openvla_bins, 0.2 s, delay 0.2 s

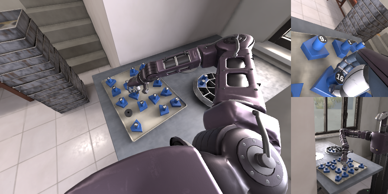R -65 -29 566, 0 54 84, -95 -27 17, 19, tips 13 23 104, 20 56 105, 5 55 105, -8 34 54, -18 33 49. Base. Head -20 57. Camera 510, 0 -54 -84

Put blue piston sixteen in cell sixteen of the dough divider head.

129 119 113 128 128 128 12 128 128 128 128 128 128 128 128 128 128 128 128 128 128 128 128 128 128 128 128
